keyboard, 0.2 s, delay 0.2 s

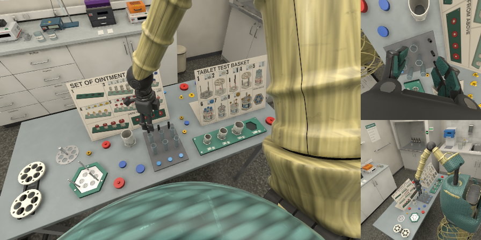R -130 559 443, 1 100 0, 22 0 97, 68. Base. Head -20 51. Camera 1602, 0 78 62, 100 0 0

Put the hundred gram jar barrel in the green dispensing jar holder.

> a40 f12 s5 e2
